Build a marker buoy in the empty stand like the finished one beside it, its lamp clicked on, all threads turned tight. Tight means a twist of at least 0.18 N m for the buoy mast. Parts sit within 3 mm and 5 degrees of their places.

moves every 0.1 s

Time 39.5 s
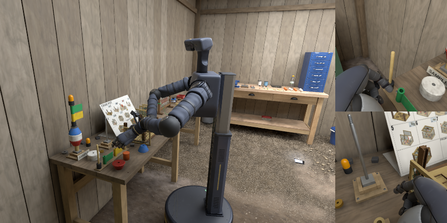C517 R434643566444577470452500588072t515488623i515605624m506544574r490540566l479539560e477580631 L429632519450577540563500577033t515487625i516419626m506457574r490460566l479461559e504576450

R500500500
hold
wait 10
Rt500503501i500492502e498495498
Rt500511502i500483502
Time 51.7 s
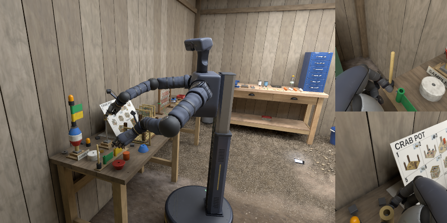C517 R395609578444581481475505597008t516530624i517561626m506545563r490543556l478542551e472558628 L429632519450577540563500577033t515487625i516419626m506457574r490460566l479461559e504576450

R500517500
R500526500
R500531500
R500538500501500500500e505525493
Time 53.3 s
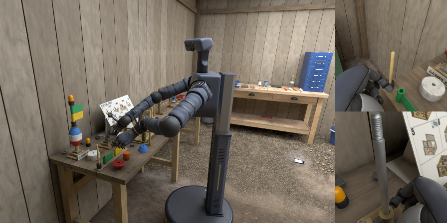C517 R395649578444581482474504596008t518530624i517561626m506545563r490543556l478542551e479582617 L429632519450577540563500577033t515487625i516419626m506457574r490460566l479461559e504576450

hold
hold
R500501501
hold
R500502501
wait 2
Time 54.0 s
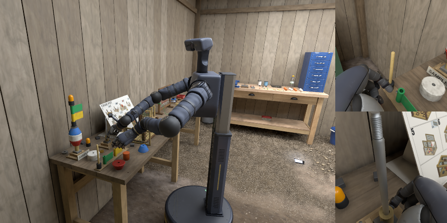C517 R395649578444581482474504596008t518530624i517561626m506545563r490543556l478542551e479582618 L429632519450577540563500577033t515487625i516419626m506457574r490460566l479461559e504576450

Rt499516495i501485495 L504503493t500505500i499496500
Rt500505499i500495499 L508506485500501499500t500513500i499487500
R500501500t500499500i500501500 L511508478499501498500t500520500i500481500
Rt500498500i500502500 L513509474498502498500
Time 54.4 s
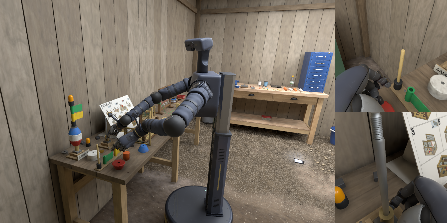C517 R395649578444581482474504596011t518528625i517563626m506545563r490543556l478542551e479582618 L433635512452578540564500577057t515502625i515403626m506457574r490460566l479461559e509574446

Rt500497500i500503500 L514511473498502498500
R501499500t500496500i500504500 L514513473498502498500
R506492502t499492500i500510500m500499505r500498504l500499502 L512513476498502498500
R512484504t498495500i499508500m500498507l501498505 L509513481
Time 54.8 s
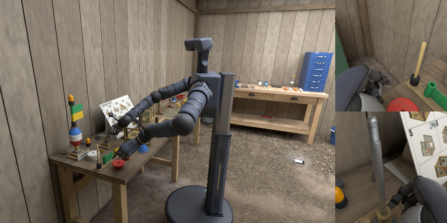C517 R397647579444581482474504596019t518522625i516570626m506544565r490542557l478541552e478582619 L438640501456580540567500575063t515507625i515401626m506457574r490460566l479461559e518570441

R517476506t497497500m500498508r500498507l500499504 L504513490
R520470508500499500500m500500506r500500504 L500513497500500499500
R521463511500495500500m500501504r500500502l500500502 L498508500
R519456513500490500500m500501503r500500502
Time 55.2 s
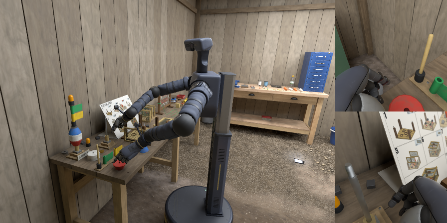C517 R405634583445581479469504595022t515521625i515573626m506543573r490541562l478540556e476575633 L439645499456581540567499574063t515507625i515401626m506457574r490460566l479461559e519571441

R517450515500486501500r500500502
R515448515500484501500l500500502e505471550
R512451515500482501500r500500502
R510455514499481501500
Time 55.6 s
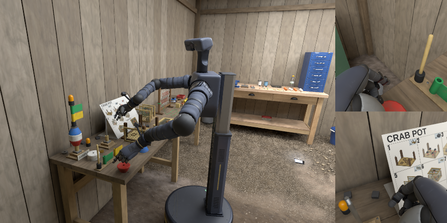C517 R411613588450580466447503585022t515521625i515573626m506544574r490541565l478540558e477563654 L439645499456581540567500575063t515507625i515401626m506457574r490460566l479461559e519570441

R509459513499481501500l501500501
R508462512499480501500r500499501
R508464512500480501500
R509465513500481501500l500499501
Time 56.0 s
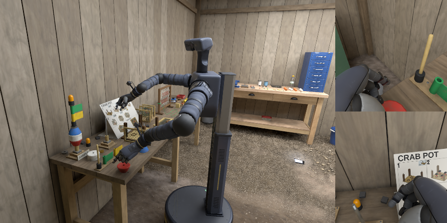C517 R415596593461579452425503566022t515521625i515573626m506544574r490540566l479540559e484553671 L439645499456581540567500575063t515507625i515401626m506457574r490460566l479461559e519570441

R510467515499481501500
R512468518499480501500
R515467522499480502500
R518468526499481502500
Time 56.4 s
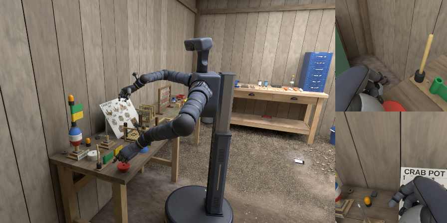C517 R421582601474577442409502542022t515521625i515573626m506544574r490540566l478539560e495547686 L439645499456581540567500575063t515507625i515401626m506457574r490460566l479461559e519570441

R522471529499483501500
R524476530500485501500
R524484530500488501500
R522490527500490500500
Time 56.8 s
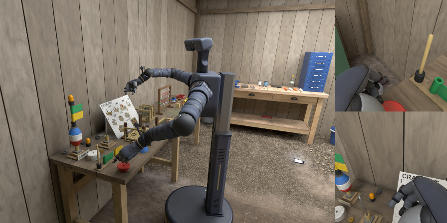C517 R431573614485577438403500523022t515521625i515573626m506544574r490540566l478539560e512544699 L439645499456581540567500575063t515507625i515401626m506457574r490460566l479461559e519570441

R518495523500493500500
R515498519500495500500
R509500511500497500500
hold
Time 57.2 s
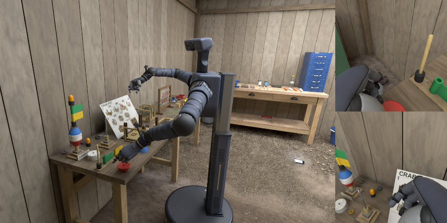C517 R437572620489577437401500517022t515521625i515573626m506544574r490540566l478539560e522545705 L439644499456581539567500575063t515507625i515401626m506457574r490460566l479461559e519570441

hold
hold
hold
L497491499
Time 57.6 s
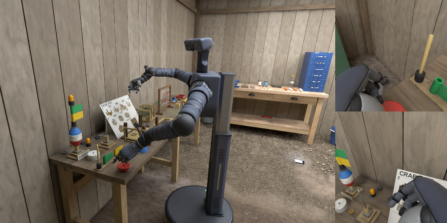C517 R437572620489577437401500517022t515521625i515573626m506544574r490540566l478539560e522545705 L439644499456581540567499575063t515507625i515401626m506457574r490460566l479461559e519570441

L494481498500500501500
L491472496501499501500
L489468495501499501500
L487463493501498502500
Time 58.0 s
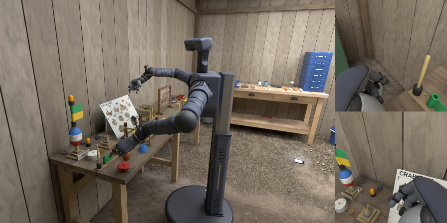C517 R437572620489577437401500517022t515521625i515573626m506544574r490540566l478539560e522545705 L434632497455580540566500575063t515507625i515401626m506457574r490460566l479461559e520566440

L486461494502498503500e504485496
L487463494e504485496
L488467495502499502500
L490472495
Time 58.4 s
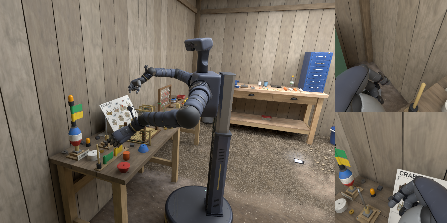C517 R437572620489577437401500517022t515521625i515573626m506544574r490540566l478539560e522545704 L429617495451577541564500577063t515507625i515401626m506457574r490460566l479461559e522561438

L492478496
L496487498
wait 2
L500500500
L501501500
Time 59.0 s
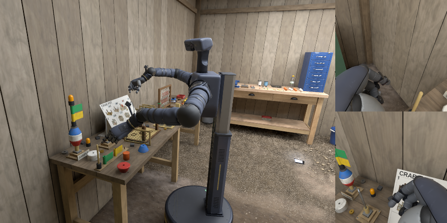C517 R437572620489577437401500517022t515521625i515573626m506544574r490540566l478539560e522545705 L427612494451577541564500577063t515507625i515401626m506457574r490460566l479461559e523559438

L505507499
L511515497500501500500
L516522496499503499500
L519526495499506499500
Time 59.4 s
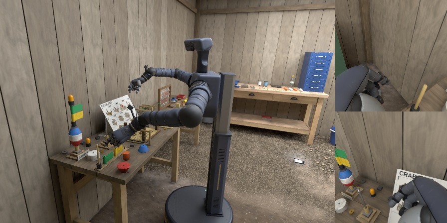C517 R437572620489577437401500517022t515521625i515573626m506544574r490540566l478539560e522545704 L431618493452577541565500576063t515507625i515401626m506457574r490460566l479461559e525559437

L522531494499508499500
L524535494498509498500
L523534495498508498500
L520531497498507498500
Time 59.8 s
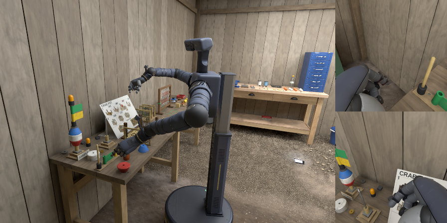C517 R437572620489577437401500517022t515521625i515573626m506544574r490540566l478539560e522545705 L441632491459579545574500567063t515507625i515401626m506457574r490460566l479461559e530559436

L515528499499506499500
L511524500499504499500
L506520502
L501515504500501500500
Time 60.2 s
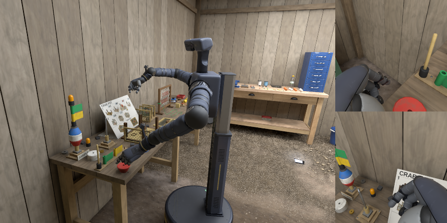C517 R437572620489577437401500517022t515521625i515573626m506544574r490540566l478539560e522545705 L446643491463581546578500563063t515507625i515401626m506457574r490460566l479461559e530561436

L499508503500501500500
L500503501
L500500500
hold
L499500501
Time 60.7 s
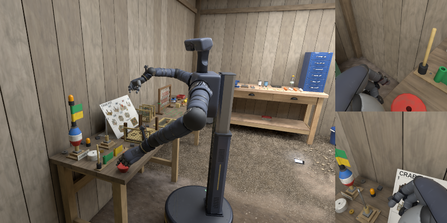C517 R437572620489577437401500517022t515521625i515573626m506544574r490540566l478539560e522545704 L446645492464581546579500562063t515507625i515401626m506457574r490460566l479461559e529562437

L497506504
L494513507
L493518510
L492519511e483515508
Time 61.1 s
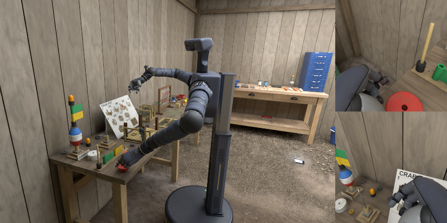C517 R437572620489577437401500517022t515521625i515573626m506544574r490540566l478539560e522545704 L444650494464581546579500562063t515507625i515401626m506457574r490460566l479461559e525567438

L493516510e484512508
L494512507
L497509505
L498506503
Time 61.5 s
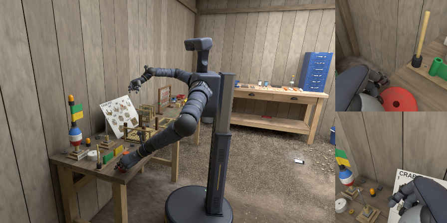C517 R437572620489577437401500517022t515521625i515573626m506544574r490540566l478539560e522545704 L442655498464581546579500562063t515507625i515401626m506457574r490460566l479461559e520571441

hold
hold
hold
Lt500496500i500501500
hold
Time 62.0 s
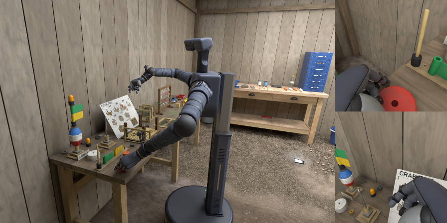C517 R437572620489577437401500517022t515521625i515573626m506544574r490540566l478539560e522545704 L441656498464581546579500562060t515505625i516403626m506457574r490460566l479461559e520571441

Lt500496500
L500500501t500497500
Lt500496500
Li500494498
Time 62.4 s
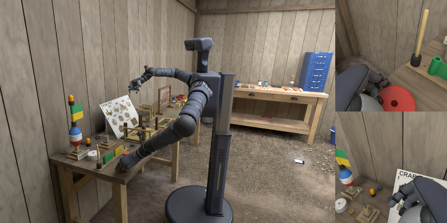C517 R437572620489577437401500517022t515521625i515573626m506544574r490540566l478539560e522545705 L441656498463581546579500562053t515500625i516406627m506457574r490460566l479461559e519572441

Lt500497500i500492498
Lt500497500
Lt500497499
Lt500497499
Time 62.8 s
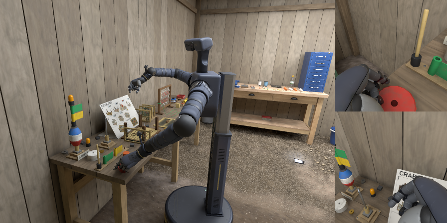C517 R437572620489577437401500517022t515521625i515573626m506544574r490540566l478539560e522545705 L441656498464581546579500562053t515496624i516399625m506457574r490460566l479461559e519572441

Lt500496500
L500499500t500494500
L500493500
L500486500t500495500
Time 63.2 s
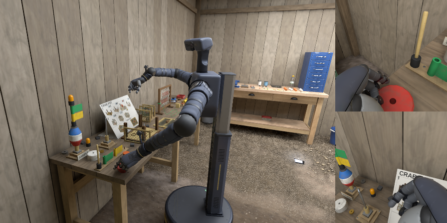C517 R437572620489577437401500517022t515521625i515573626m506544574r490540566l478539560e522545705 L441654498463581546579500562048t515491624i516398625m506457574r490460566l479461559e520571441

L498480504500499500500t500496500
L496475511t500496500
L492471519500498500500
L488469526500497500500t500497500
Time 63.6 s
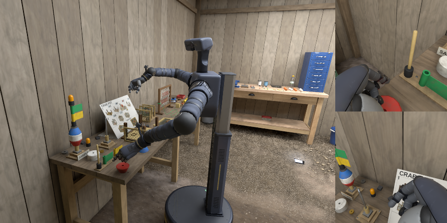C517 R437572620489577437401500517022t515521625i515573626m506544574r490540566l478539560e522545705 L439643504462581545577500564044t515487624i516398625m506457574r490460566l479461559e519569440

L485467534500496500500t500497500
L483466539500495500500e468506516
L483466541500494500500e462506521
L483466541499494500500t500498500
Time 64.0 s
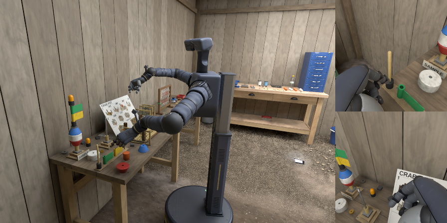C517 R437572620489577437401500517022t515521625i515573626m506544574r490540566l478539560e522545704 L431629520459581542572500570042t515485624i516398625m506457574r490460566l479461559e507571447

L483467542500493500500
L482467542500492500500t500503500
L481467542500492500500t500498500i500505501m500500499r500500499e457502541
L482467543500492500500t499500500i500503500m500499500r499500500e459497543
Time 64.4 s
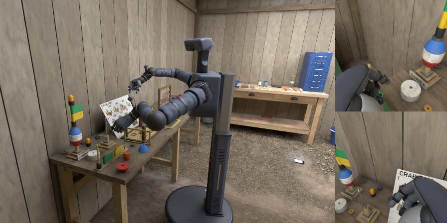C517 R437572620489577437401500517022t515521625i515573626m506544574r490540566l478539560e522545704 L423614538455581537564500577040t515484624i516401626m506457574r490460566l479461559e489574461

L482468542500493500500t500498500i500504500m500500501e462495548
L482469542500493500500t500499500i500503499m500500501e467494547
L482471540500494500500i499505500e472492546
L483474537500496500500t500499500i499505500e477490544
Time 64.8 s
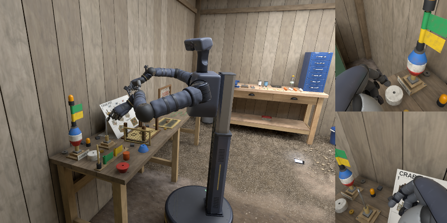C517 R437572620489577437401500517022t515521625i515573626m506544574r490540566l478539560e522545704 L415602555452581533556500583036t515483624i515406625m506456575r490460566l479461559e474571481

L484478533500497500500t500499500i500506500
L485482529500497501500i500505500
L486488524t500499500i500505500
L487493520500499500500t500504500i500505500
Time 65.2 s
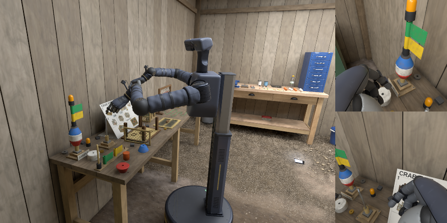C517 R437572620489577437401500517022t515521625i515573626m506544574r490540566l478539560e522545705 L408595567450581531553500585032t515482624i515413625m506456575r490460566l479461559e468568496

L489500514t500504500i500505500
L492505508i500505500
L495506503i500505500
Li500505500
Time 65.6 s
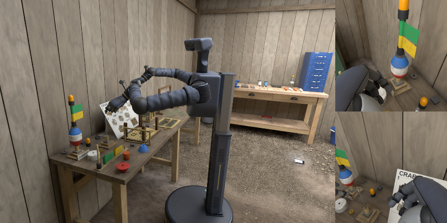C517 R437572620489577437401500517022t515521625i515573626m506544574r490540566l478539560e522545705 L405596570451581531553500585033t515486624i515419625m506456575r490460566l479461559e467568501

Li500505500
L501499500i500505500
Li500505500
Li500505500
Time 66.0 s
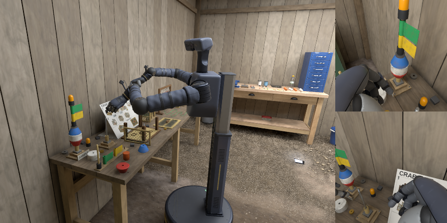C517 R437572620489577437401500517022t515521625i515573626m506544574r490540566l478539560e522545704 L405596570450581531553500585030t515486624i515425625m506456575r490460566l479461559e467568501

Li500505500
Li500505500
Li500505500
L500500500i500505500
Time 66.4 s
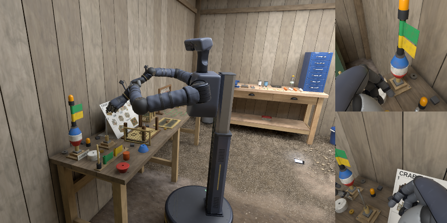C517 R437572620489577437401500517022t515521625i515573626m506544574r490540566l478539560e522545704 L405596570450581531553500585027t515486624i515430626m506456575r490460566l479461559e467568501

Li500505500
Li500505500
Li500505500
Li500505500
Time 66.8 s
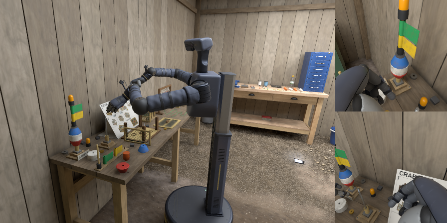C517 R437572620489577437401500517022t515521625i515573626m506544574r490540566l478539560e522545704 L405596570450581531553500585024t515486624i515436626m506456575r490460566l479461559e467568501

Li500506500
Li500506500
Li501506500
Li501506500
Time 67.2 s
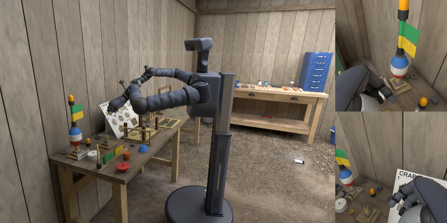C517 R437572620489577437401500517022t515521625i515573626m506544574r490540566l478539560e522545704 L405596570450581531553500585021t515486624i516443626m506456575r490460566l479461559e467568501

Li501506500
Lt500496500
Lt500488499i501508497m500500498r500500499l500500499
Lt500492500i500503499m500500499r501500500l501500500
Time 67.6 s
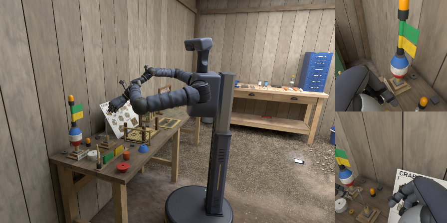C517 R437572620489577437401500517022t515521625i515573626m506544574r490540566l478539560e522545704 L405596570450581531553500585010t515480624i517451625m506456574r490460566l478461559e467568501

Lt500493500
Lt500495500m500500501r500500501l500500501
Lt500495500
Lt500494500
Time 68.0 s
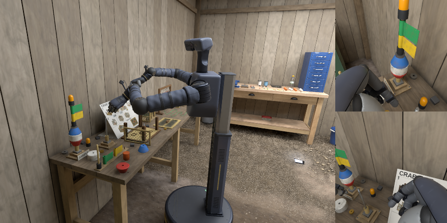C517 R437572620489577437401500517022t515521625i515573626m506544574r490540566l478539560e522545704 L405596570450581531553500585005t515473624i517450625m506456574r490460566l478461560e467568501

Lt500494500
Lt500494500
Lt500495500
Lt500495500i500499500
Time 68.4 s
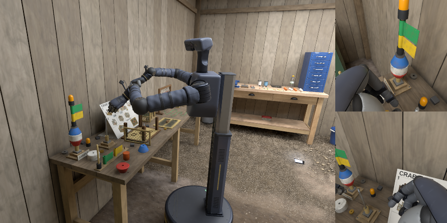C517 R437572620489577437401500517022t515521625i515573626m506544574r490540566l478539560e522545704 L405596570450581531553500585000t515467624i517450625m506456574r490460566l478461560e467568501

L503502495t499505500i498484500
L507507487t499515500i498476500e503501486
L511511478t500524500i499470500
L514514472500501500500t500527500i499470500
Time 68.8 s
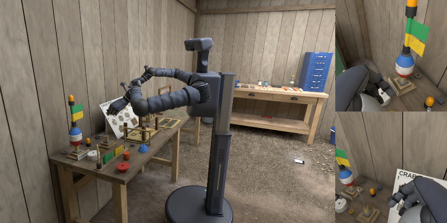C517 R437572620489577437401500517022t515521625i515573626m506544574r490540566l478539560e522545704 L409600564450581531553500585027t515483624i515424625m506456574r490460566l478461560e468569496

L517518466500502500500t501528500i500472500
L520521461500502500500t500520500i500480500
L523523458500502500500e523507454
L524524456500503500500e527503452
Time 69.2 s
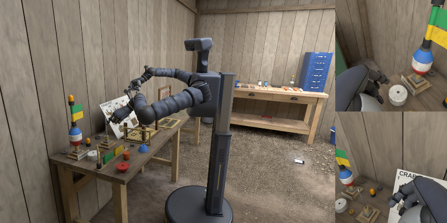C517 R437572620489577437401500517022t515521625i515573626m506544574r490540566l478539560e522545705 L418609547451581533556500583064t515507625i515399625m506456574r490460566l478461560e476573478

L524524454500503500500e532502452
L523524454500504500500e537502453
L523524455500504500500e539498456
L524524455500504499500
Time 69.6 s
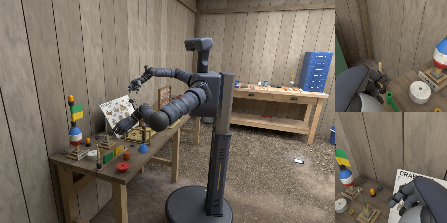C517 R437572620489577437401500517022t515521625i515573626m506544574r490540566l478539560e522545705 L428619528453581535560500580064t515507625i515399625m506456574r490460566l478461560e492573459

L524524455500504499500
L524525454500504500500
L523524456500503500500
L522523458500502500500
